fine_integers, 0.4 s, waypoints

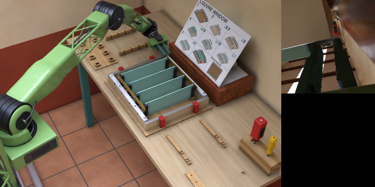R 1018 104 74, -17 -96 -22, 99 -17 0, 18. Base. Camera -236 -1207 1493, 45 57 -69, 78 -63 -1
101800,10362,7400,15140,12708,-12059,1843,0,0,0

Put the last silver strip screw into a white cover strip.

101802,10361,9094,15138,12707,-12064,1678,-2,-4,0
